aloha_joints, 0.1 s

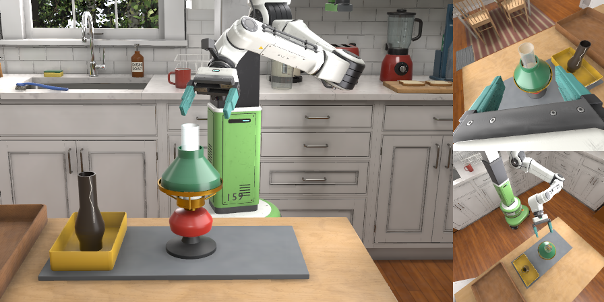R joints -22 70 75 112 -32 -73 129, 849 -325 316, 71 -44 -54, -53 -85 0, 94. Torso joints 494. Camera 2115 -603 575, -93 24 -27, 25 97 1
[-0.392, 1.217, 1.318, 1.958, -0.551, -1.278, 2.252, 1.00, 0.494]

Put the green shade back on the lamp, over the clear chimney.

[-0.396, 1.220, 1.316, 1.969, -0.557, -1.287, 2.250, 1.00, 0.494]
